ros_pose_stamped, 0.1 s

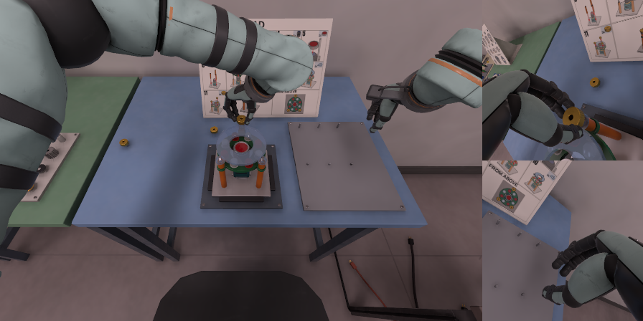R 448 -288 203, 0 0 -100, 94 -35 0, 23, tips 13 22 105, 20 57 105, 5 57 105. L 512 -1 156, 0 -1 -100, -53 -85 1, 19, tips 13 -22 105, 20 -54 106, 5 -53 105. Base. Head 0 48. Camera 131 -2 509, 58 0 -82, 0 -100 0
right_pose: {position: {x: 0.4478, y: -0.2879, z: 0.2029}, orientation: {x: 0.821, y: 0.571, z: 0.000, w: 0.001}}
right_gripper: {position: 0.0228}
right_thumb: {thumb_x: 0.0126, thumb_y: 0.0217, thumb_z: 0.1048}
right_index: {index_x: 0.0199, index_y: 0.0570, index_z: 0.1054}
right_middle: {middle_x: 0.0049, middle_y: 0.0571, middle_z: 0.1051}
left_pose: {position: {x: 0.5118, y: -0.0008, z: 0.1558}, orientation: {x: 0.962, y: -0.274, z: -0.001, w: 0.003}}
left_gripper: {position: 0.0193}
left_thumb: {thumb_x: 0.0125, thumb_y: -0.0217, thumb_z: 0.1051}
left_index: {index_x: 0.0205, index_y: -0.0545, index_z: 0.1058}
left_middle: {middle_x: 0.0052, middle_y: -0.0528, middle_z: 0.1054}
base: {forward: 0.0000, left: 0.0000, turn_left: 0.000}
head: {pan: -0.001, tilt: 0.839}

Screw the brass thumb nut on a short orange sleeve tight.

right_pose: {position: {x: 0.4479, y: -0.2880, z: 0.2029}, orientation: {x: 0.821, y: 0.571, z: 0.000, w: 0.001}}
right_thumb: {thumb_x: 0.0126, thumb_y: 0.0218, thumb_z: 0.1048}
right_index: {index_x: 0.0200, index_y: 0.0577, index_z: 0.1055}
right_middle: {middle_x: 0.0049, middle_y: 0.0579, middle_z: 0.1050}
left_pose: {position: {x: 0.5118, y: -0.0009, z: 0.1558}, orientation: {x: 0.960, y: -0.278, z: 0.001, w: 0.002}}
left_gripper: {position: 0.0043}
left_thumb: {thumb_x: 0.0135, thumb_y: -0.0336, thumb_z: 0.1025}
left_index: {index_x: 0.0197, index_y: -0.0488, index_z: 0.1041}
left_middle: {middle_x: 0.0052, middle_y: -0.0496, middle_z: 0.1043}
head: {pan: -0.002, tilt: 0.837}
